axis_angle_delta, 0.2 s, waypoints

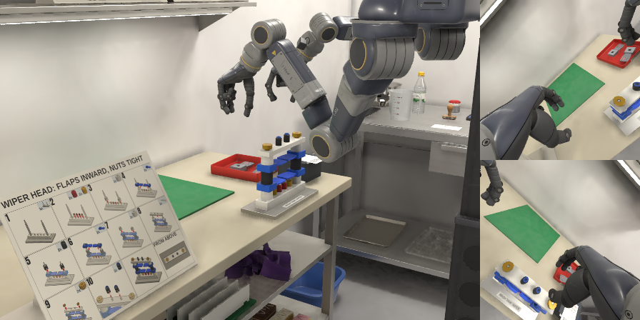R 521 -179 1210, 0 0 -100, 99 14 0, 46, tips 15 16 124, 24 77 125, 6 77 125, -10 40 66, -22 39 60. L 523 61 1210, 0 0 -100, -99 15 0, 45, tips 15 -16 124, 24 -77 125, 6 -77 125, -10 -40 66, -22 -39 60. Base. Camera -319 1318 1509, 53 -80 -28, -83 -55 0

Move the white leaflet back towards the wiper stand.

right position: 0.0 0.0 0.0; rotation: 0.15 -0.74 -0.66 0.6; gripper: 4.7; thumb: 0.0 0.0 0.0; index: 0.1 0.1 0.0; middle: 0.0 0.1 0.0; ring: 0.0 0.0 -0.1; little: 0.0 0.0 0.0
left position: 0.0 -0.1 0.0; rotation: 0.34 -0.31 -0.89 0.4; gripper: 4.5; thumb: 0.0 0.0 0.0; index: 0.0 0.0 0.0; middle: 0.0 0.0 0.0; ring: 0.0 0.0 0.0; little: 0.0 0.0 0.0
base: 0.6 5.5 -0.1
